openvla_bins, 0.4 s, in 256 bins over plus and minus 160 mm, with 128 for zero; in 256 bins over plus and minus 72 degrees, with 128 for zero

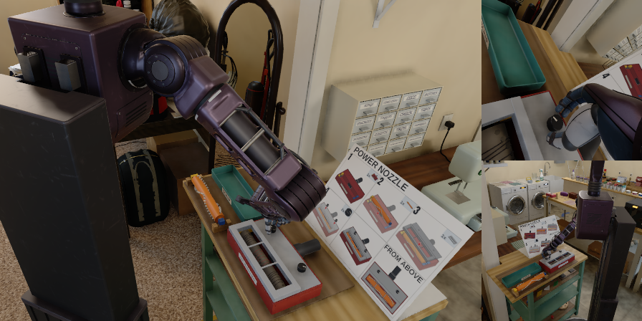R 96 197 1113, -5 83 55, 56 -43 71, 32, tips 13 17 104, 20 61 105, 6 62 105, -8 34 56, -18 33 50. Base. Camera 854, 4 -83 -56

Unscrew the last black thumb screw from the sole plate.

128 128 127 125 183 165 102 128 128 128 128 128 128 128 128 128 128 128 128 128 128 128 128 128 128
